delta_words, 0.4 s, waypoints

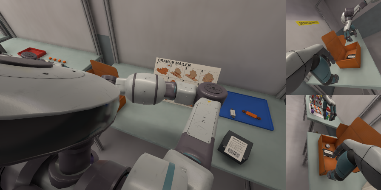R -242 633 576, 0 100 2, -46 -2 89, 55, tips 22 20 154, 30 95 155, 6 95 155. L -558 607 792, 42 91 2, -91 42 -5, 44, tips 21 -25 153, 30 -90 154, 6 -90 154. Base. Camera 772, -2 71 71, 100 3 0

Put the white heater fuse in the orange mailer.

R right 149 up 6 near 69 tipnear 1 ccw 4 close 1t500500500i500501500 L right 0 tipaway 0 close 1t500500500 B500500500
